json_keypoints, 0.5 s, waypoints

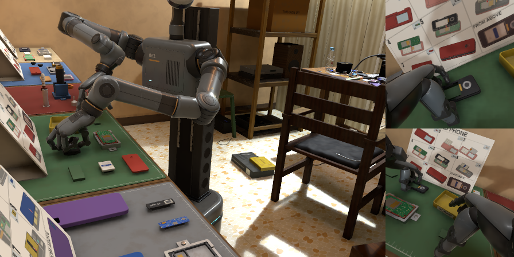R 505 -22 63, 13 31 -94, 88 -47 -3, 70, tips 16 -12 122, 29 105 124, 6 44 75, -13 40 67. L 712 109 5, -7 -15 -99, -95 31 2, 29, tips 17 -15 108, 27 -78 109, 6 -44 75, -13 -40 66. Base. Camera 1321 948 450, -79 -52 -34, -56 82 6
{"right": {"points": [489.6, -59.5, 176.0, 465.3, -1.1, 64.5, 545.1, -43.7, 61.5], "thumb": [16.5, -12.3, 122.0], "index": [29.0, 105.4, 123.7], "middle": [5.6, 43.9, 74.6], "ring": [-13.1, 40.3, 66.8]}, "left": {"points": [720.6, 127.4, 123.3, 688.9, 116.9, 5.5, 735.5, 101.6, 4.5], "thumb": [17.3, -15.2, 107.7], "index": [26.8, -77.6, 108.8], "middle": [5.6, -44.0, 74.6], "ring": [-13.1, -40.0, 66.3]}, "base": [0.0, 0.0, 0.000]}

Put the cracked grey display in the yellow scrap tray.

{"right": {"points": [489.6, -59.5, 176.0, 477.1, -7.4, 64.0, 533.3, -37.4, 61.9], "thumb": [16.9, 6.2, 119.1], "index": [27.3, 88.1, 122.0], "middle": [5.6, 43.9, 74.7], "ring": [-13.2, 40.4, 66.6]}, "left": {"points": [716.9, 127.3, 148.7, 685.1, 117.0, 30.9, 731.7, 101.5, 29.9], "thumb": [17.2, -14.9, 107.4], "index": [26.6, -77.7, 108.7], "middle": [5.6, -44.0, 74.3], "ring": [-13.3, -40.0, 66.4]}, "base": [-0.1, 0.0, 0.000]}
